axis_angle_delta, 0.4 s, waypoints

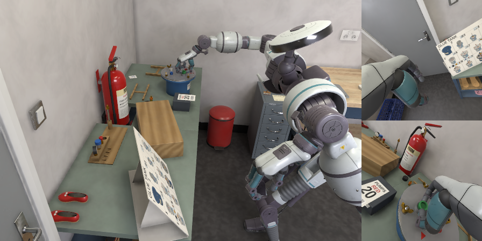R 544 -676 167, 9 1 -100, 99 9 9, 9, tips 24 36 132, 27 77 134, 8 55 81. L 417 593 383, 0 0 -100, -97 -26 0, 40, tips 21 -27 153, 30 -88 155, 6 -88 154. Base. Camera 721 1152 1006, -8 -83 -56, -100 7 3

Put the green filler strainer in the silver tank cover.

right position: 0.0 0.0 0.0; gripper: 0.5; thumb: 0.0 0.3 -0.1; index: 0.0 -0.4 0.0; middle: 0.0 0.0 -0.1
left position: 0.0 0.0 0.0; gripper: 4.1; thumb: 0.0 0.0 0.0; index: 0.0 0.0 0.0
base: 0.0 0.0 0.0
